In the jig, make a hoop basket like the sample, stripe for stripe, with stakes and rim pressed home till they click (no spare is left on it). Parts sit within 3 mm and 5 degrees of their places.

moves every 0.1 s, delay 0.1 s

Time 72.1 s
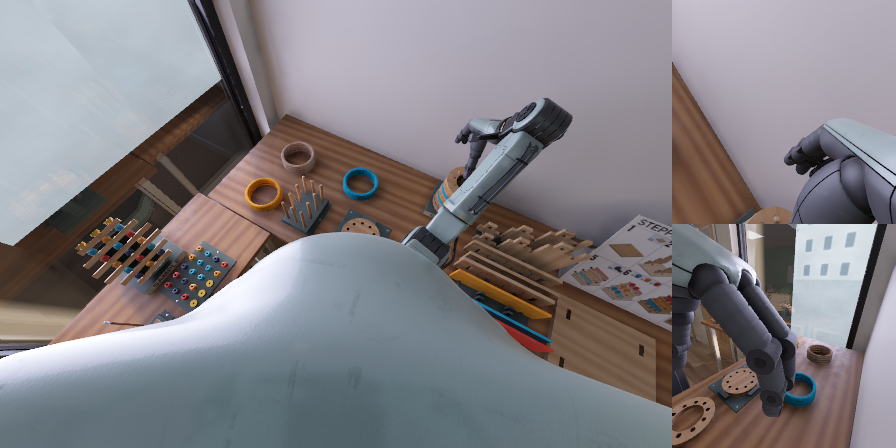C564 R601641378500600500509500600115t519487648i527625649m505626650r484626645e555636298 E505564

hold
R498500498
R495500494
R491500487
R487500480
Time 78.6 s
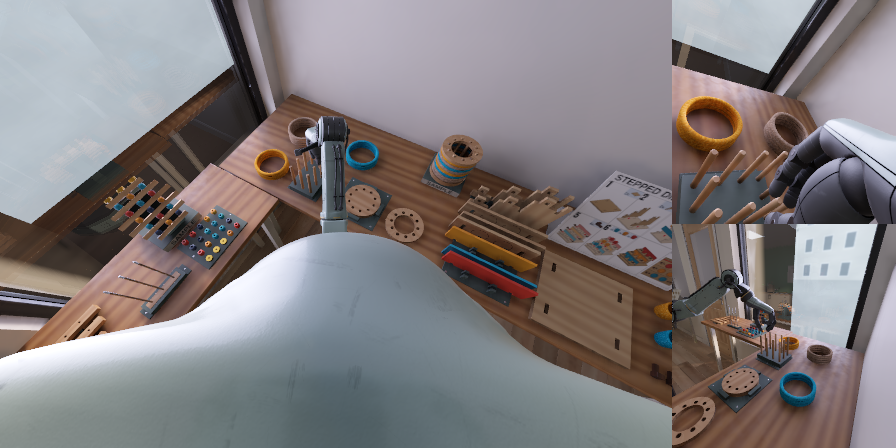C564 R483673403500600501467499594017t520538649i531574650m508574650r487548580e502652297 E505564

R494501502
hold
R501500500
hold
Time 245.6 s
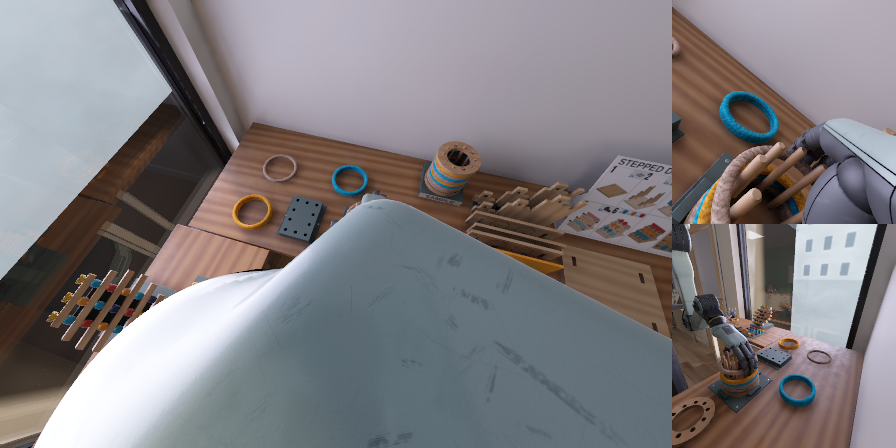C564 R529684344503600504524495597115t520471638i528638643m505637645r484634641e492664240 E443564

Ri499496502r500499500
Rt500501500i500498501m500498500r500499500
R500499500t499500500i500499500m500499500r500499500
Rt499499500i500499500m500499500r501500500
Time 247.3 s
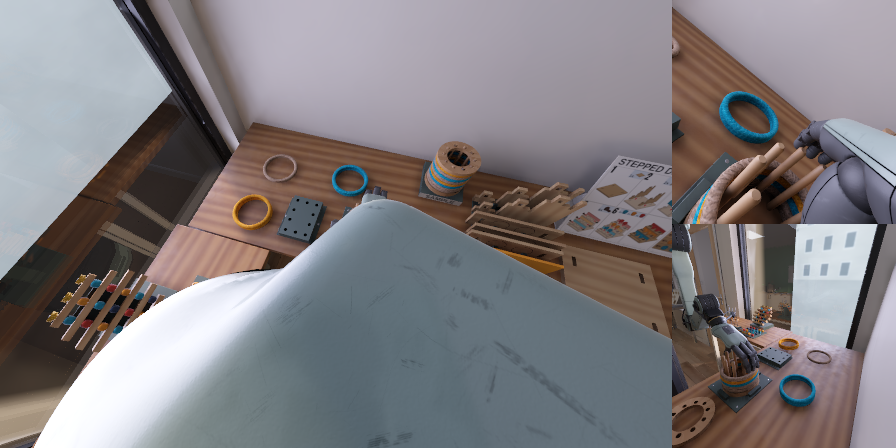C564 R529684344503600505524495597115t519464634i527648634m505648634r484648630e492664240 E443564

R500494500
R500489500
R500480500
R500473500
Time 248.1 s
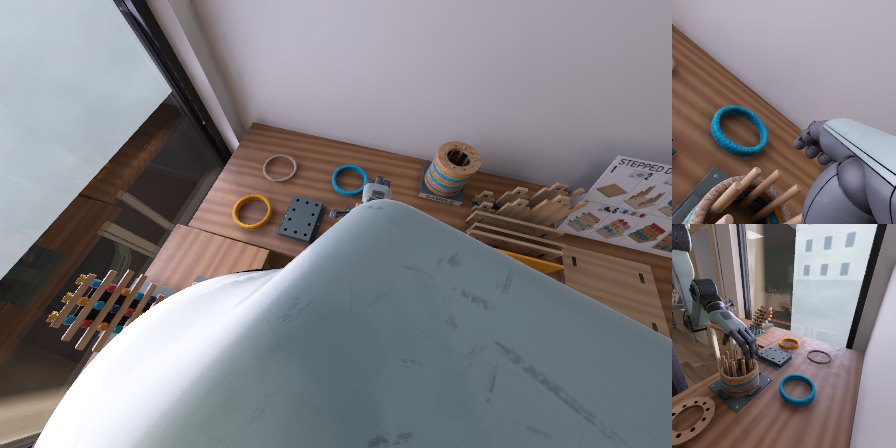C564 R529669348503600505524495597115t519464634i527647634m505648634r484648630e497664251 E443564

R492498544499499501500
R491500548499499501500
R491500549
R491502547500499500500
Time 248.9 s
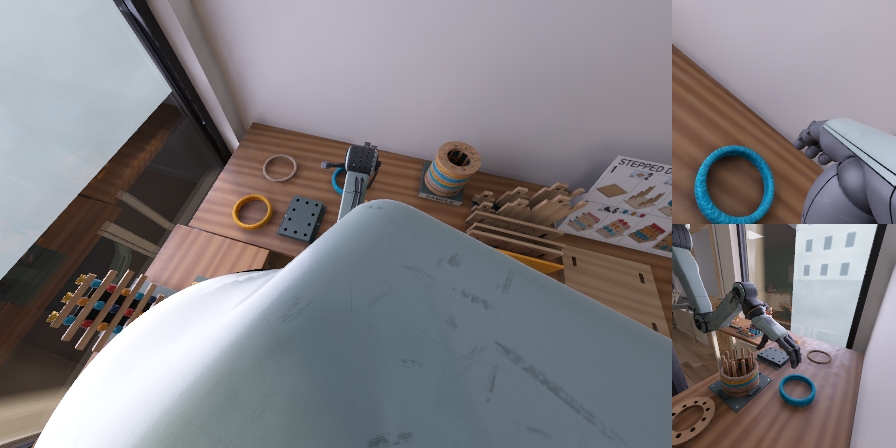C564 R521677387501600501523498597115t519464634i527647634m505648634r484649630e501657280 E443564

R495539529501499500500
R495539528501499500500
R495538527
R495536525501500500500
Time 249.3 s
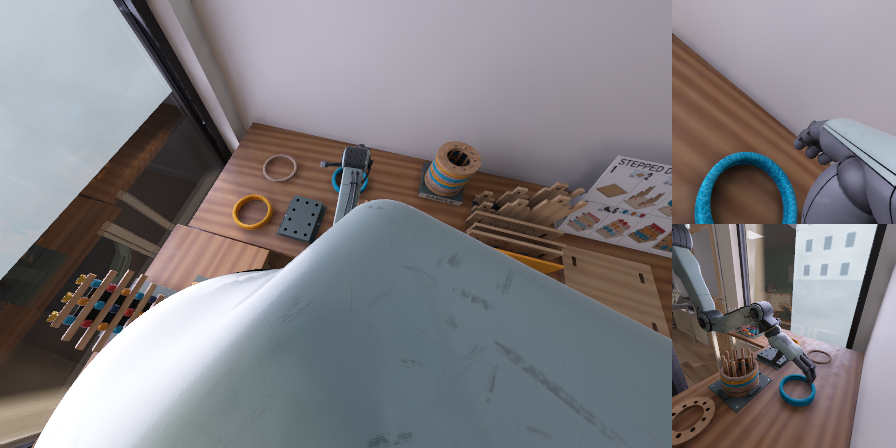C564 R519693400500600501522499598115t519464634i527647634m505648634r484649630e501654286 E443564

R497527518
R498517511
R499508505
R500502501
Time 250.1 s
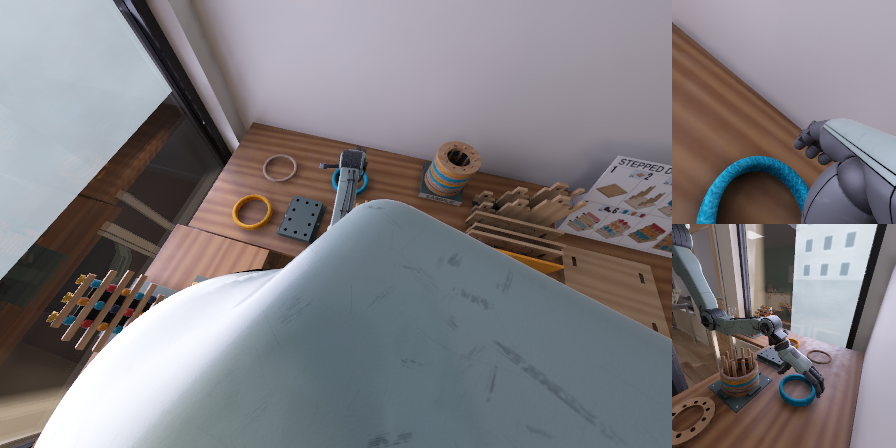C564 R517703406501600502521498598115t519464634i527647634m505648634r484649630e501652289 E443564

R500517499
R500512500
R500507499
hold
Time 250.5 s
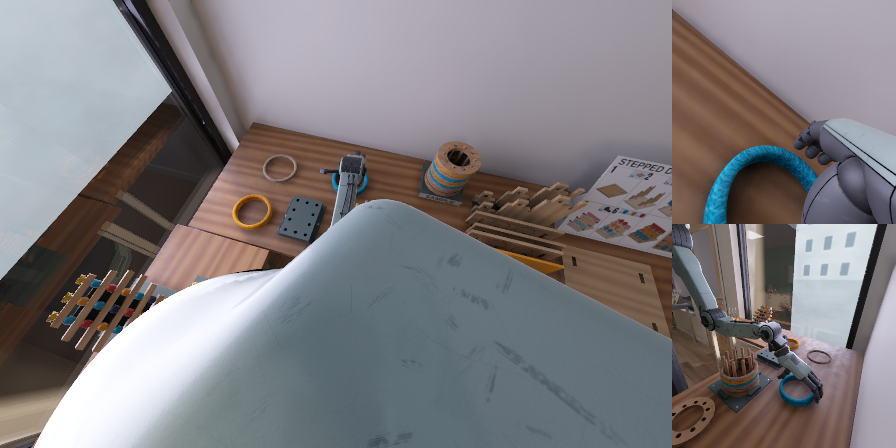C564 R517709405501600502521498598115t519464634i527647634m505648634r484649630e501653289 E443564

hold
Rt500501501i500498502m500499501r500498502
Rt500505503i500494504m500495504r500494505
Rt500509505i500491507m500492507r500491507
Rt500511507i500489508m500490508r500489508
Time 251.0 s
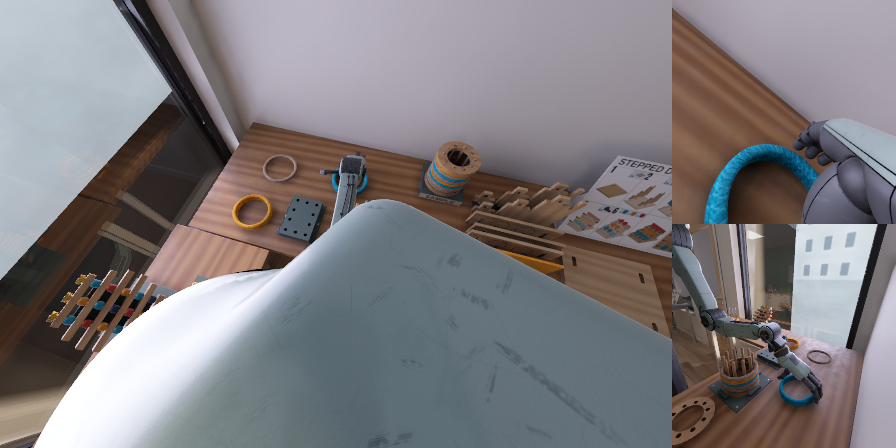C564 R517709405501600502522498598115t519466635i527644637m505645636r484645633e501653289 E443564

Rt500500501i500489508m500489508r500489508
Rt500496497i500499500m500500499r500496503
Rt500497497
Rt500501499
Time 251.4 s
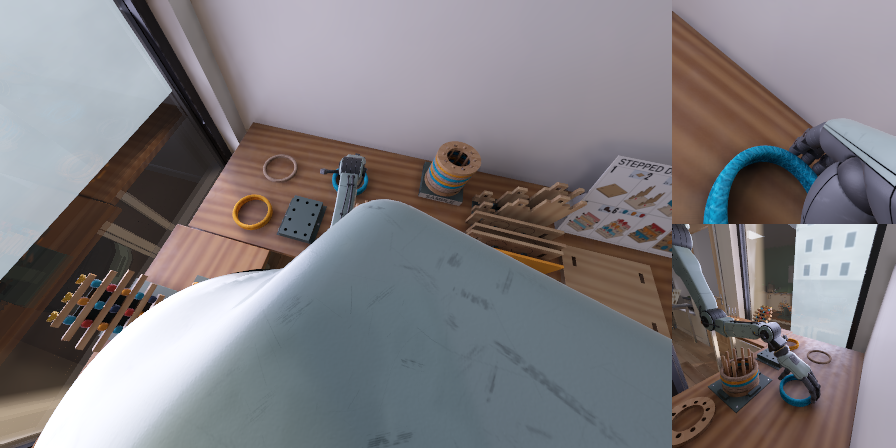C564 R517709406501600502522498598115t520466635i528638642m505639642r484635641e501653289 E443564

Rt500504502i500498501m500499501r500498501
hold
hold
Rt500501501
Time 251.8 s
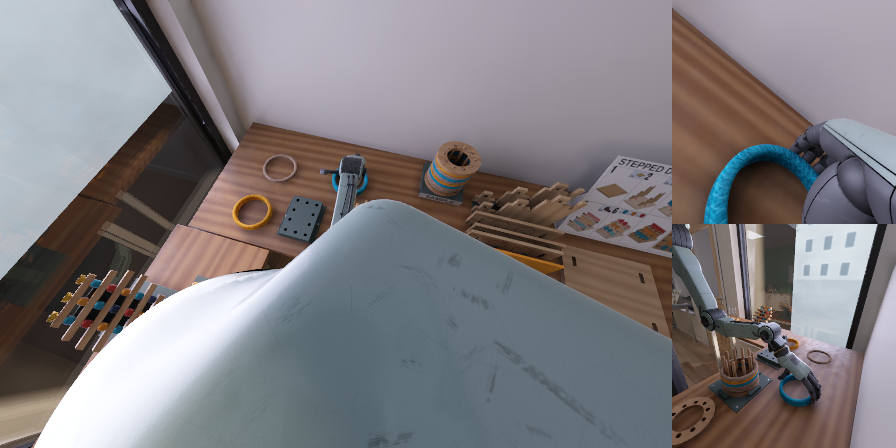C564 R517709405501600502522498598115t520468637i528639641m505640641r484634641e501653289 E443564

R500500500
R500496500
R500492500
R500485500
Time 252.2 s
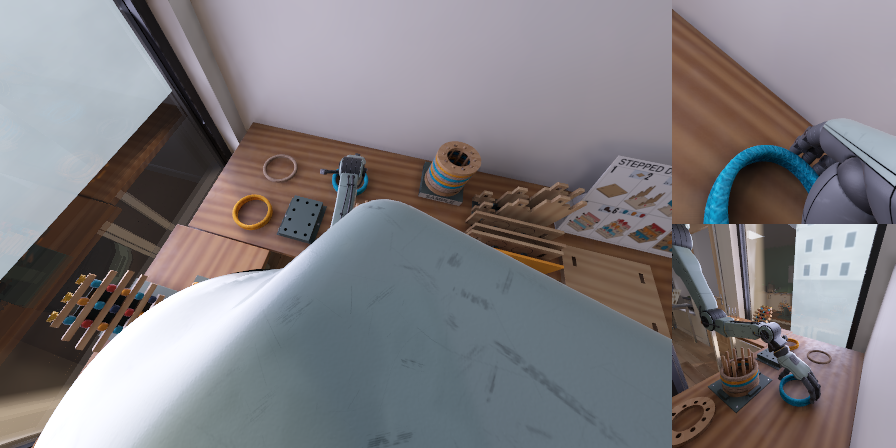C564 R517708405501600502522498598115t520469637i528638641m505639642r484633642e501653289 E443564

R500478499i500497502m500498501
R501472490
R504467479
R505463473500500499500
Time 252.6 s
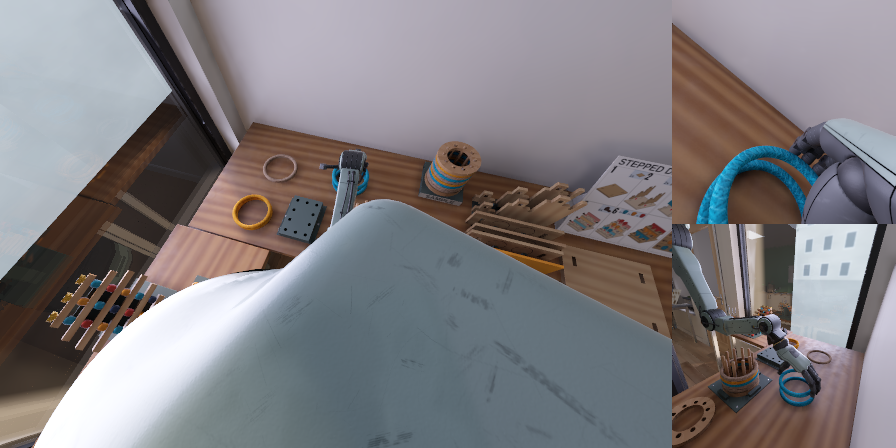C564 R518697402501600502522498598115t520469637i528637642m505638642r484633642e501654285 E443564

R506460471
R506460470499501499500
R506461470
R506462469499500499500
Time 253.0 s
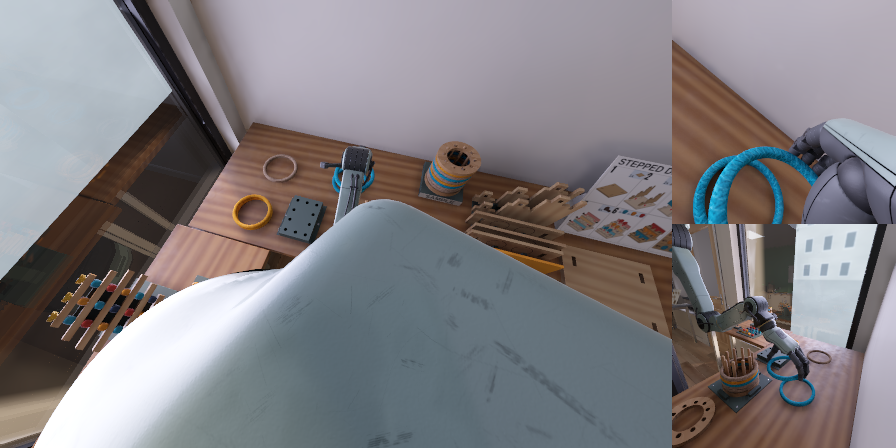C564 R520680390502600503523497597115t520469637i528637642m505638642r484633642e501657279 E443564

R507466466499500498500t499502501r500499501
R508479460
R509492453499501499500
R510498450499501498500t500501500m500498501r500499500
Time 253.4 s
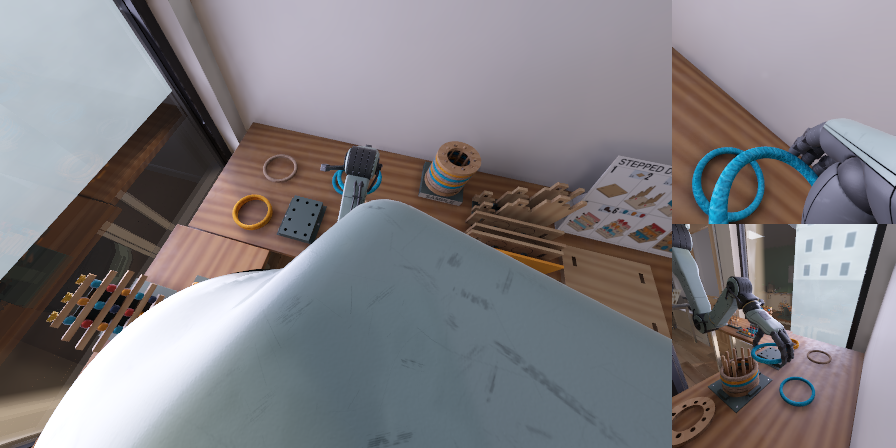C564 R524668373504600503523496597115t519470638i528637642m505638642r484632642e501660269 E443564

R509499450
R509499451499501498500
R509500455
R506504469
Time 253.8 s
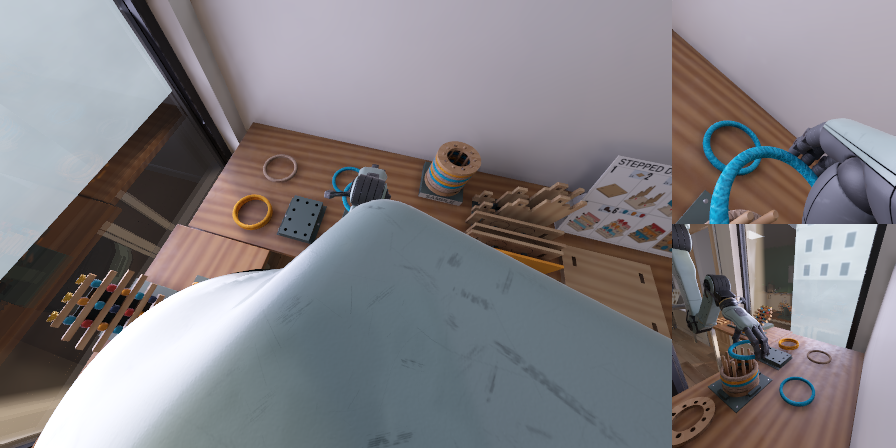C564 R528667351507600504524495597115t519470638i528637642m505637643r484632642e497664253 E443564

R504507483
R502506493499500499500
R501502499499500499500
hold
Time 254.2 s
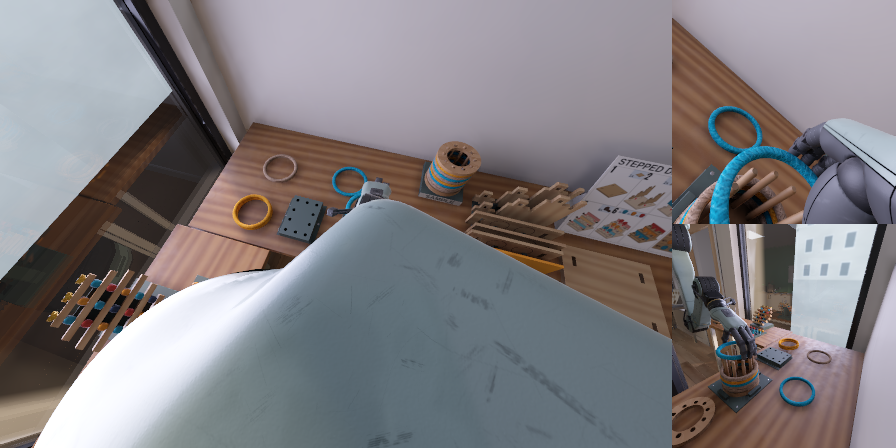C564 R529669345508600503524495597115t519470638i528636643m505637643r484632642e496664249 E443564

hold
R501507498500500503500
R501514497501500505500
R500514498501500504500
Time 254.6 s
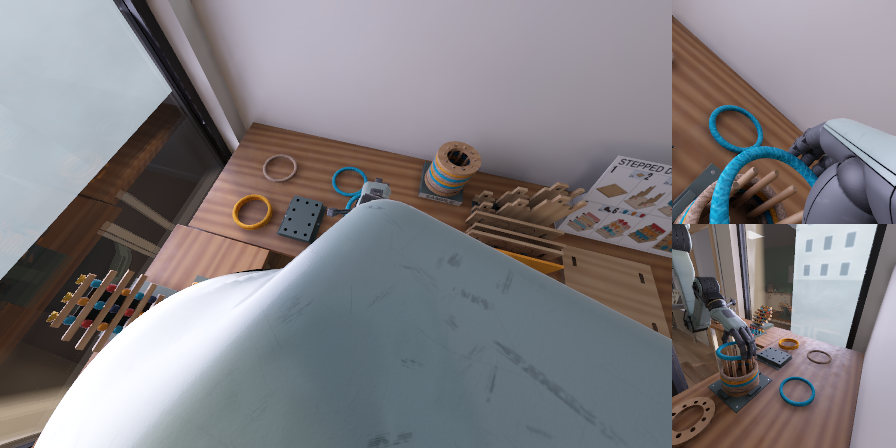C564 R530671344505600503524496597115t519470638i528636643m505637643r484632642e495664247 E443564

R500512499
R500515500
R500520500t501501501i500498501r500499501
R500521500
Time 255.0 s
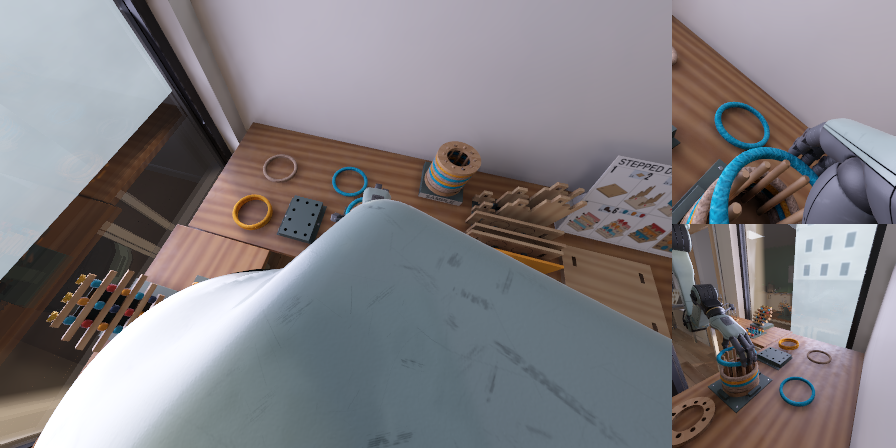C564 R530678344503600503524496597115t519470638i528636643m505637643r484632642e494664243 E443564

R500519500
R500511499t500501500m500498501
Rt499502500i500498501r500499500
R500500500
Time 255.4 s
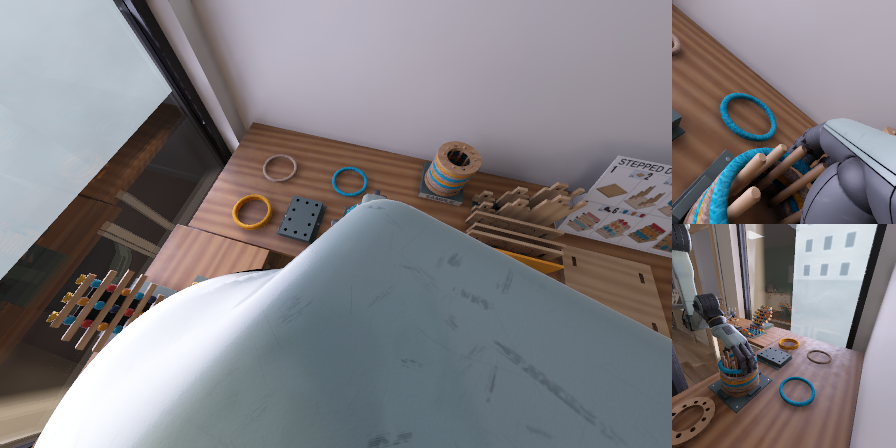C564 R530684344503600503524496597115t520471638i528636643m505636643r484631643e492664241 E443564

hold
hold
hold
Ri500499500m500499500
Rt500499500i500501500m500501500
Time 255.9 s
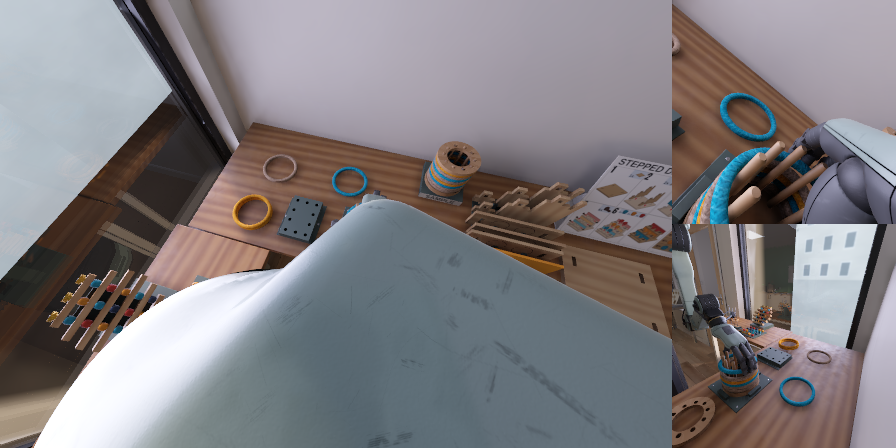C564 R530684344503600503524496597115t520472638i528636643m505636644r484630643e492664241 E443564

R500499500i500501499m500501499r500501499
Rt500498499i500501499m500501499r500502499
Rt500498499i500501499m500501499r500502499
Rt500496498i500503498m500503498r500503498
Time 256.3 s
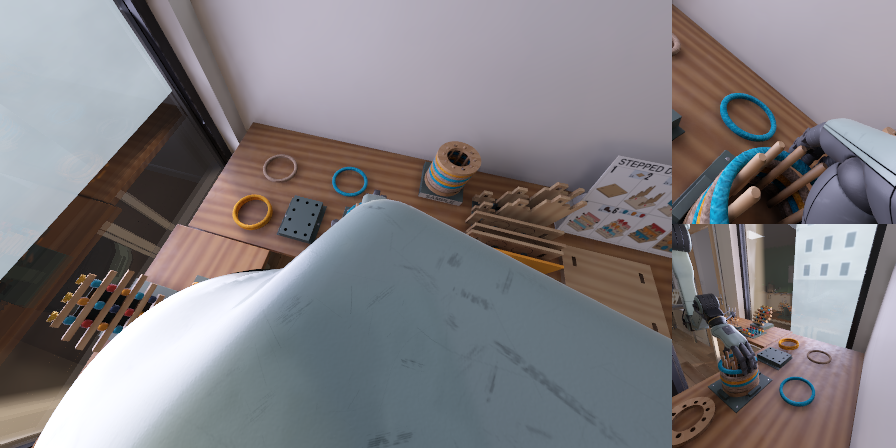C564 R530684344503600503524496597115t520470637i528637642m505637643r484631642e492664241 E443564

Rt500493496i500507494m500508494r500508495
Rt500494495i500510492m500510492r500508494
Rt501498498i500508494r500512491
Rt500500499r500509493
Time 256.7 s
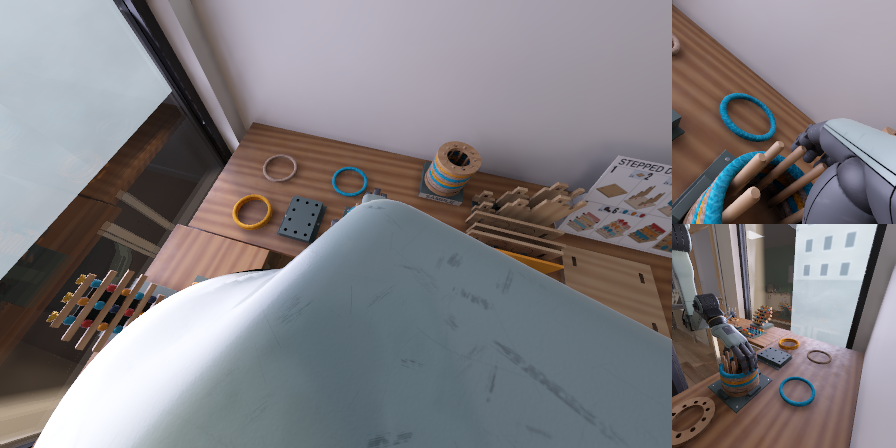C564 R530684344503600503524496597115t519463633i528645635m505646636r484639637e492664241 E443564

Rt500501501i499501499r500508494
hold
hold
R500499500
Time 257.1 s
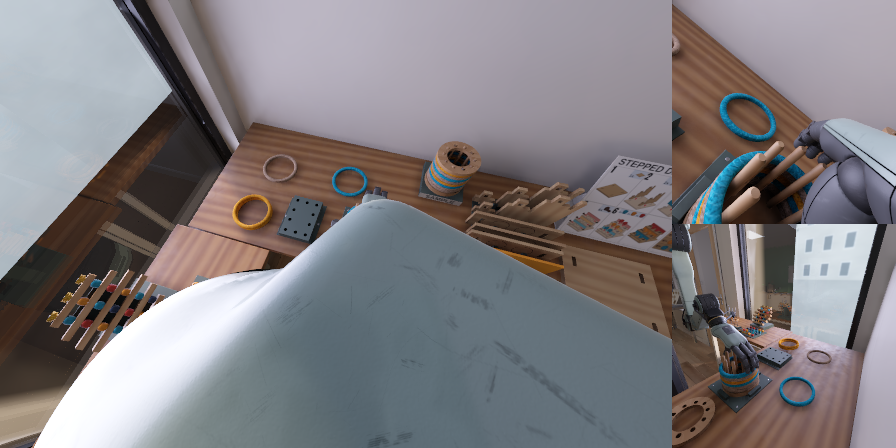C564 R530684344503600503524496597115t520464634i527648634m505648634r484648630e492664241 E443564

R500495500
R500489500
R500480500
R500474500
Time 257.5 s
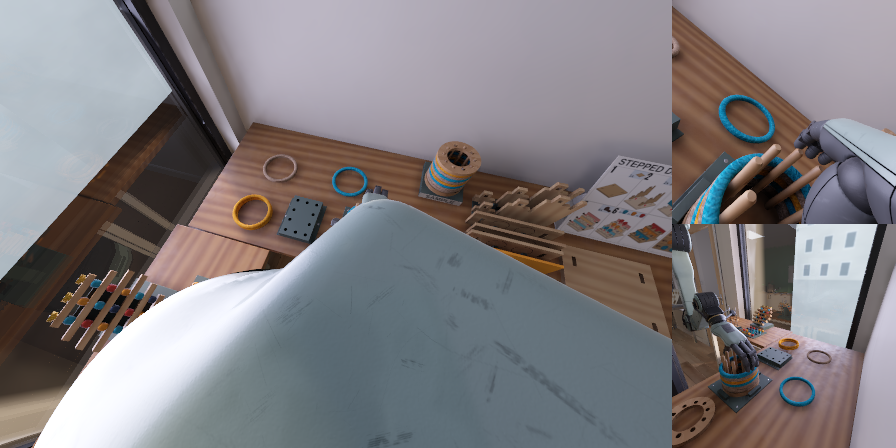C564 R530681344503600503524496597115t520464634i527648634m505648634r484649630e493664243 E443564

R500474500
R498478501
R487486511
R475493523
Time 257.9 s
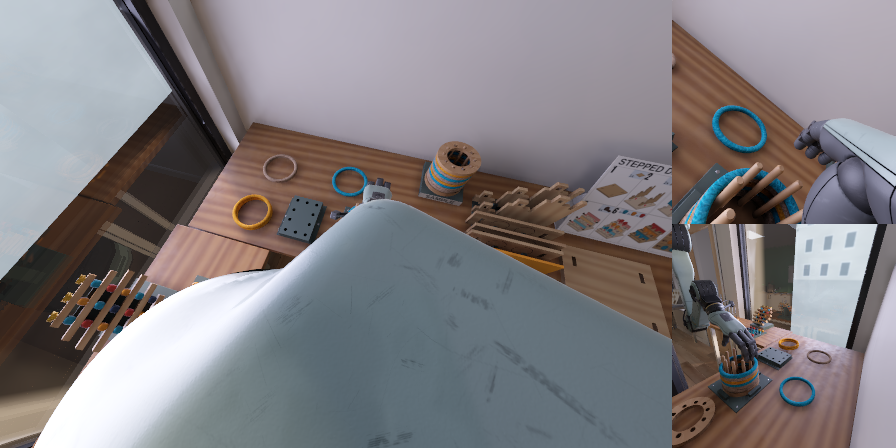C564 R529670345503600504524496597115t520464634i527648634m505648634r484649630e496664249 E443564

R467501530
R464506533500499501500
R463511533
R464515531500499500500
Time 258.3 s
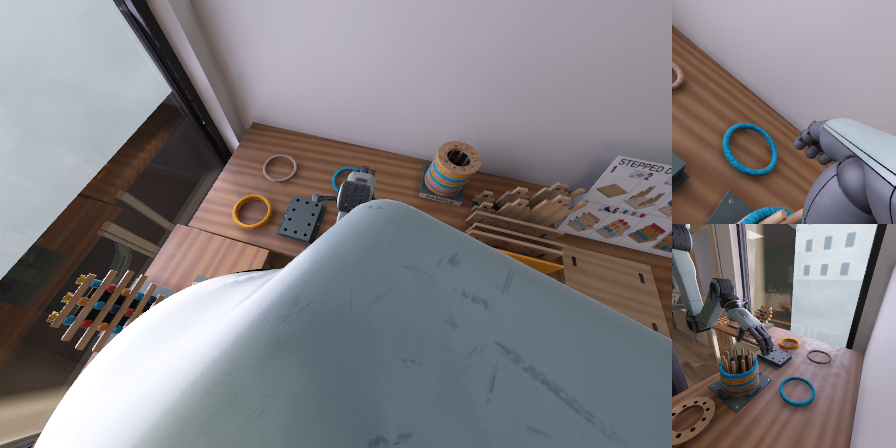C564 R514671358502600503524497597115t520464634i527648634m505648634r484649630e496663257 E443564

R464516531
R464517532501499501500
R465517532
R465517532501499501500
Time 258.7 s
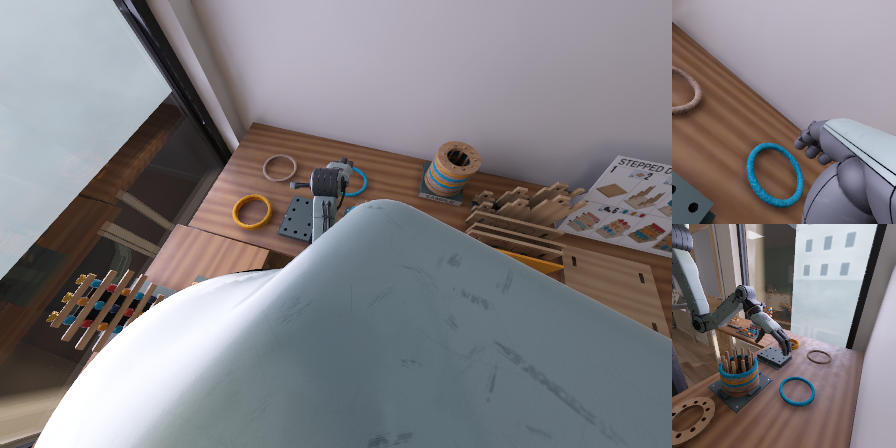C564 R498678372502600502523497597115t520464634i527648634m505648634r484649630e493662265 E443564

R464517532500498501500
R464517532
R465517532
R465517532
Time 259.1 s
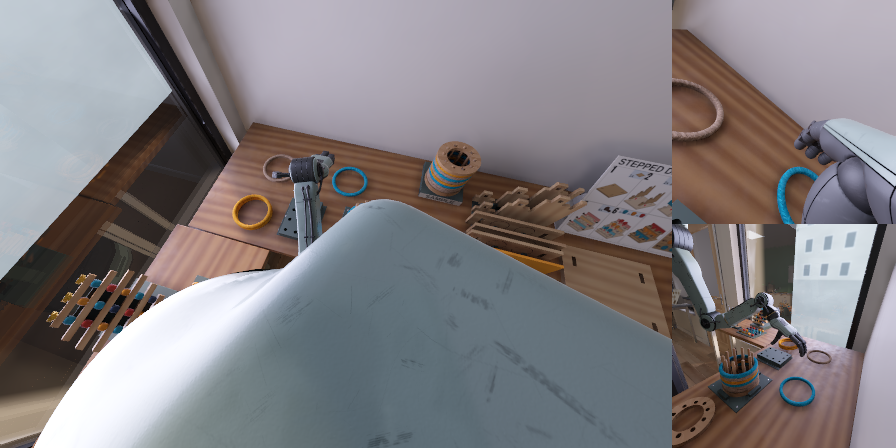C564 R482686386502600501521498598115t520464634i527648634m505648634r484649630e488658276 E443564

R465517532501499501500
R465517532
R465517532501499501500
R465517532
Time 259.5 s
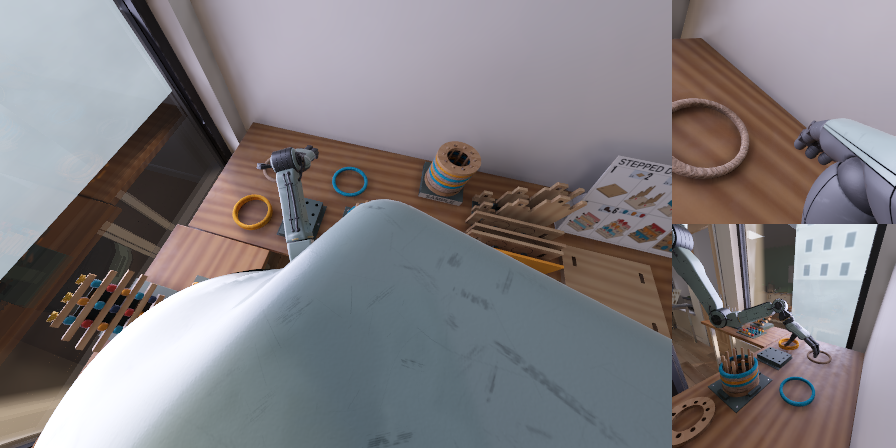C564 R465693401501600501520498598115t520464634i527648634m505648634r484649630e482652289 E443564

R466516531501499501500
R468515529
R472514526
R476512523
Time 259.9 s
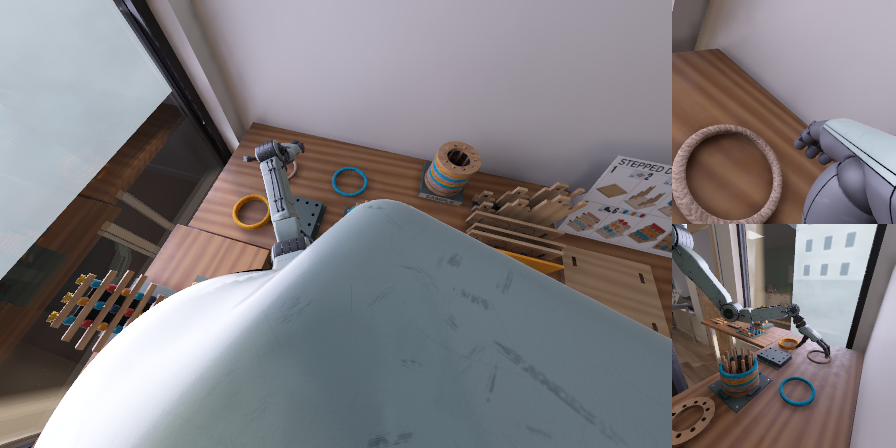C564 R450700414501600501519499598115t520464634i527648634m505648634r484649630e474643302 E443564

R478510521501499501500
R483509517
R487507513
R493504507
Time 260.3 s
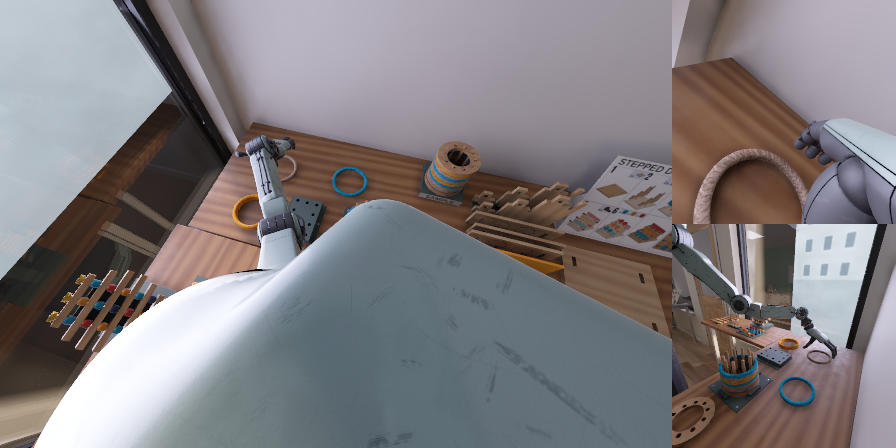C564 R441705422501600501518499598115t520464634i527648634m505648634r484649630e468633311 E443564

hold
R501501499500500500500
hold
hold
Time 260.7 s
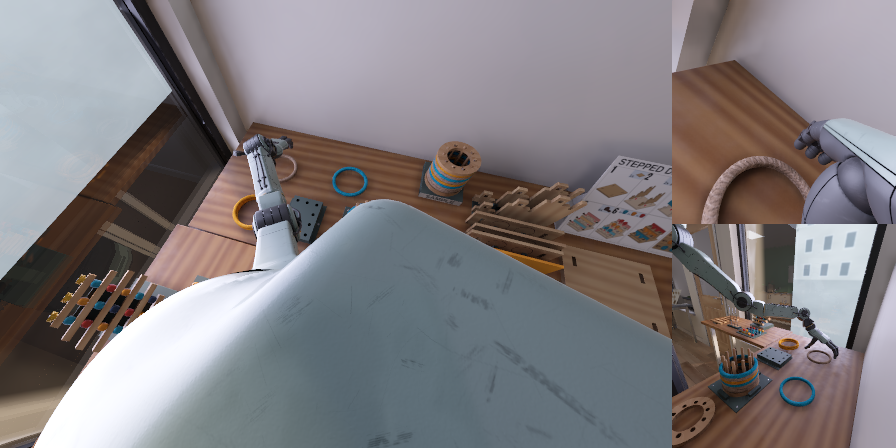C564 R440705423500600502518498598115t520464634i527648634m505648634r484649630e467632312 E443564

R501506501
R501514500501500500500
R501516500
R500514500501500500500
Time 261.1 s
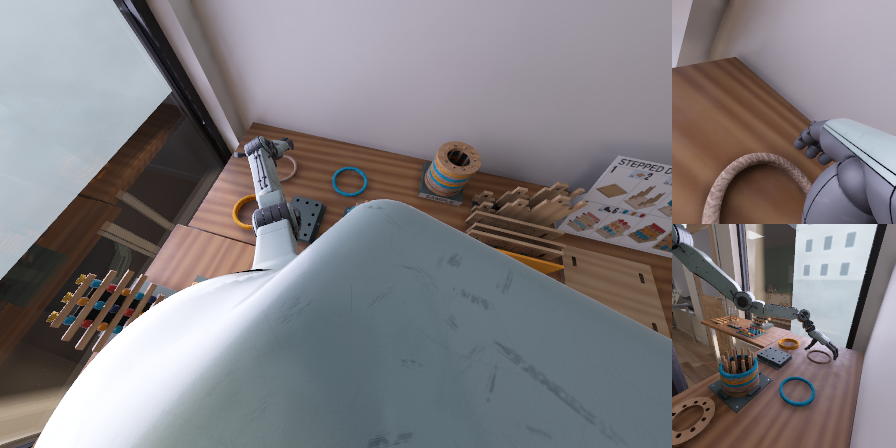C564 R440710423500600502518498598115t520464634i527648634m505648634r484649630e467631313 E443564

R500507500
hold
hold
Rt500500501i500498502m501499501r500499501
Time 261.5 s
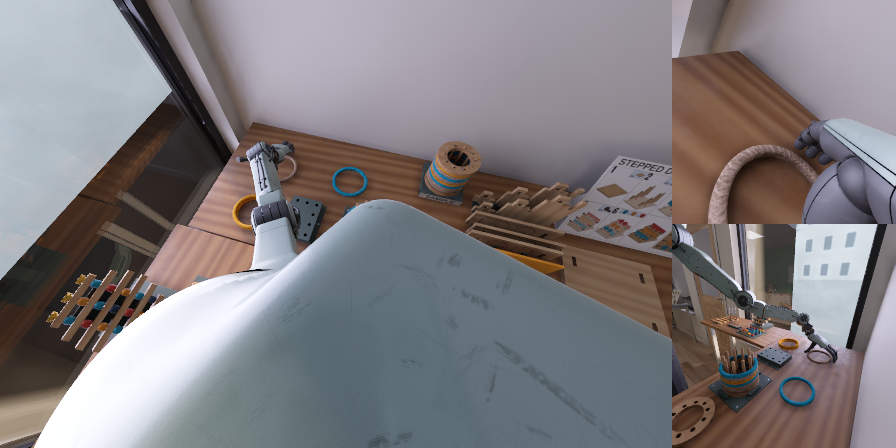C564 R440712423500600503518497598115t520464634i527648634m505648634r484649630e467630314 E443564

R500500500t500504503i500494504m501495504r500496504
Rt500508505i500491507m500492507r500492507
Rt500511507i500489508m500489508r500490508
Rt500500501i500489508m500489508r500489508
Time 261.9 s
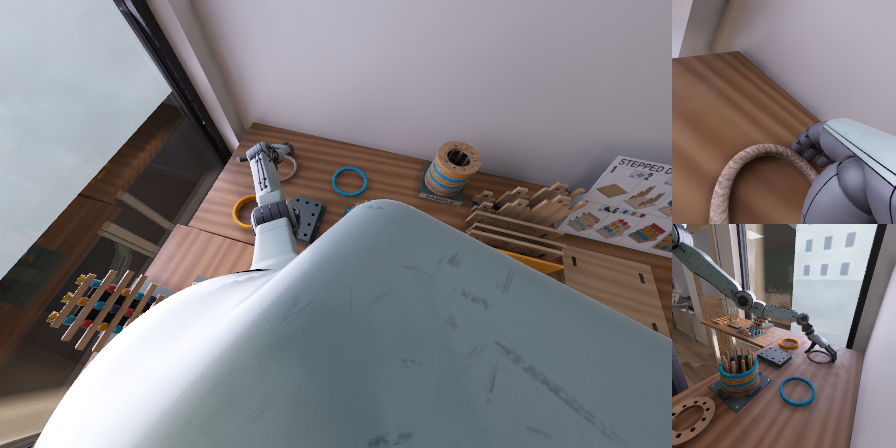C564 R440712423500600503518497598115t519469637i527641639m505641641r484641636e467630314 E443564

Rt500495496i500500499m500492505r500489507
Rt500497497i500497500m500500498r500496502
Rt500501499m500503496r500499500
Rt500504502i500496502m500500499r500499500
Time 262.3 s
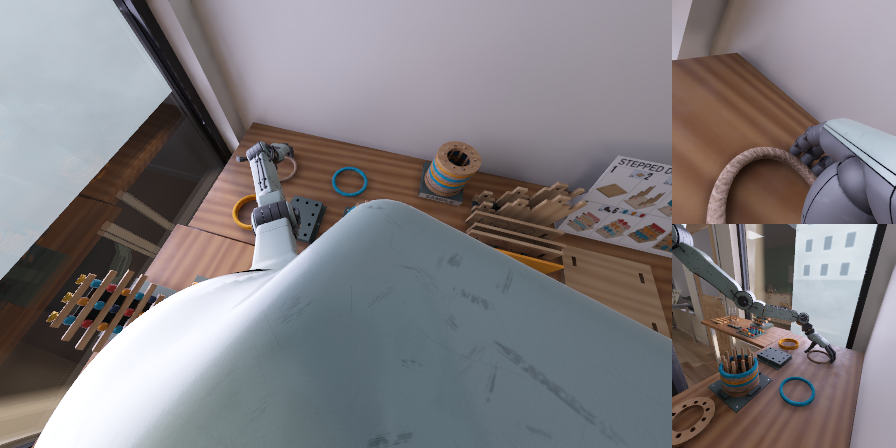C564 R440712423501600503518497598115t520465634i527638640m505638642r484633641e467630314 E443564

hold
Rt500503502
Ri500497502
hold
hold
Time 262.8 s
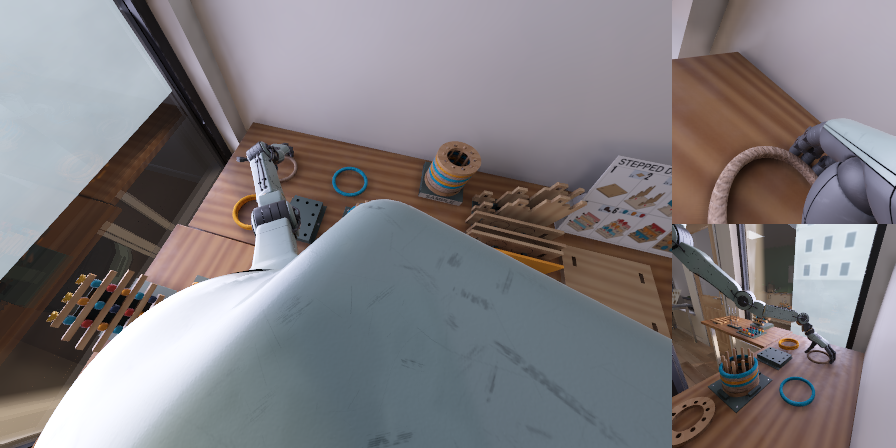C564 R440712423501600503518497598115t520467636i527638642m505638643r484632642e467630314 E443564

hold
R500498500
R500494500
R500486500
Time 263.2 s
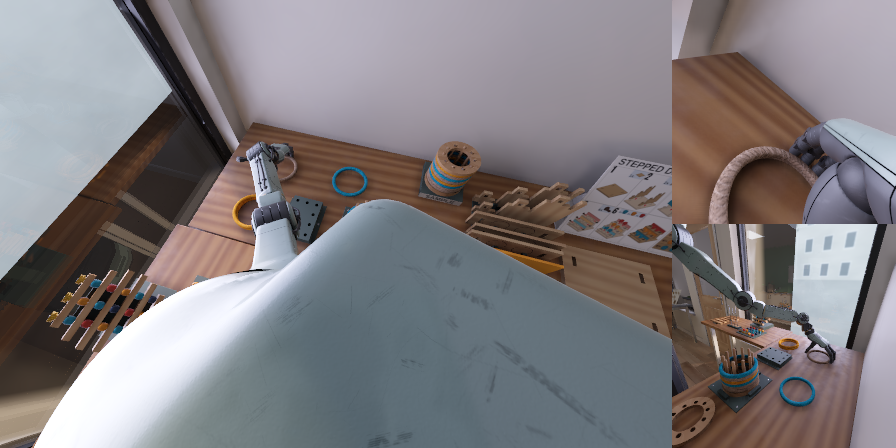C564 R440711423500600503518497598115t520469637i527638642m505637643r484632642e467631313 E443564

R500480500
R507481494
R516485486
R521487481500500499500
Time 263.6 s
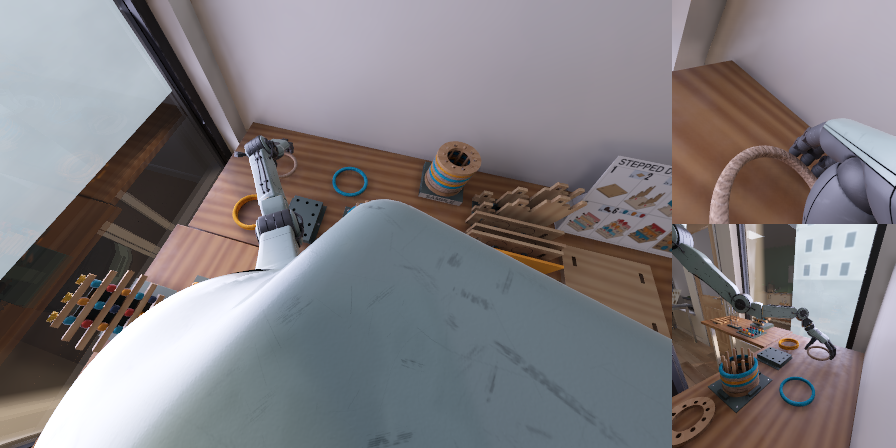C564 R444703420500600503518497598115t520469637i527637642m505637643r484632642e471638307 E443564

R524486478
R527484476499501499500
R529483474i500496502m500498501r500499501
R532481471499501499500
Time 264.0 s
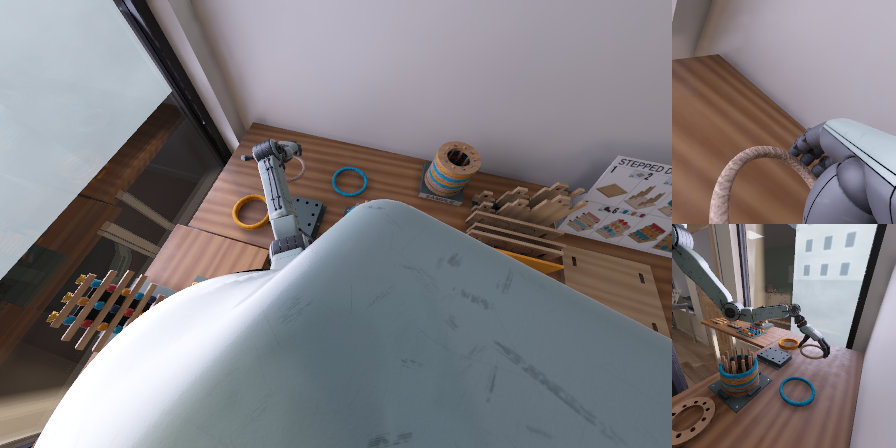C564 R455696410501600503519497598115t520469637i527637642m505637643r484631642e477648295 E443564

R535480469
R536479469499501499500
R537480469
R536480469499501498500
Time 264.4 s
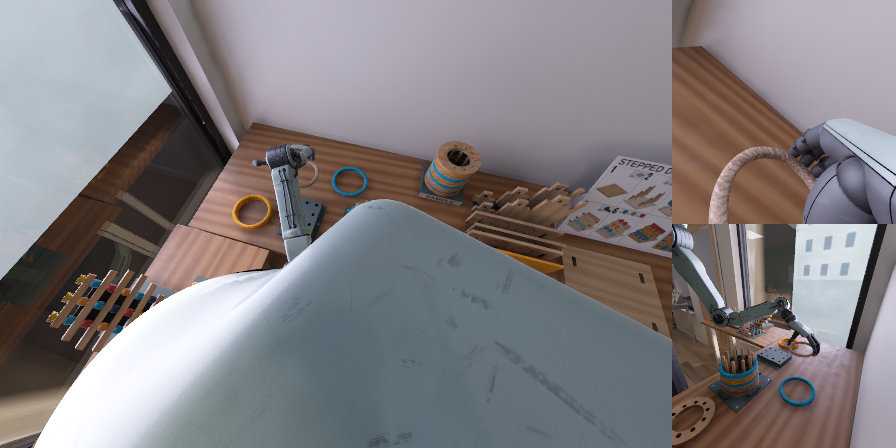C564 R471687396502600503520496598115t520469637i527636643m505635644r484631643e485655283 E443564

R535480468
R535479468
R536479469499501499500
R537479469
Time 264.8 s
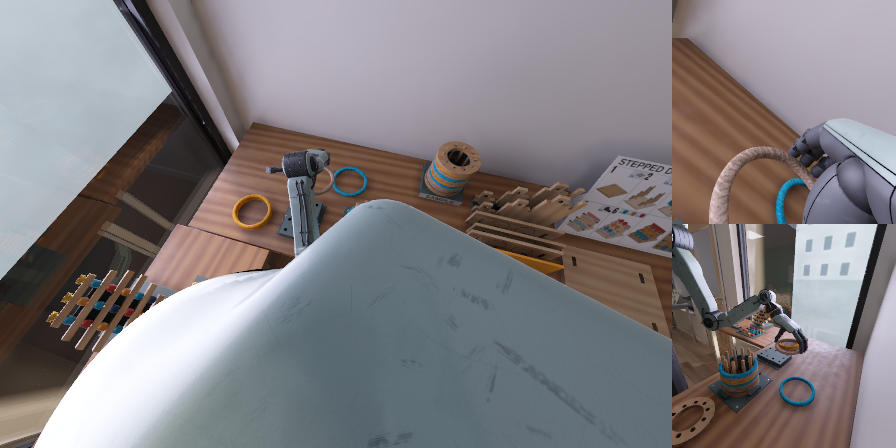C564 R486678382504600503521496598115t520469637i527635643m505635644r484631643e490659273 E443564

R536480468499501498500
R536481468
R537484468499501499500t500501501
R539490467499501499500
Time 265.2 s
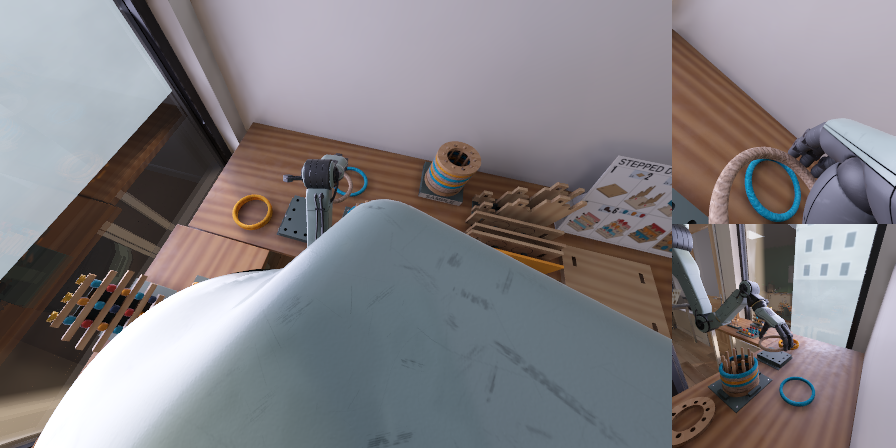C564 R502669368505600503522496597115t520469637i527635643m505635644r484631643e494662265 E443564

R539494466499501499500
R539496466499501498500
R538497467499501498500
R538499467
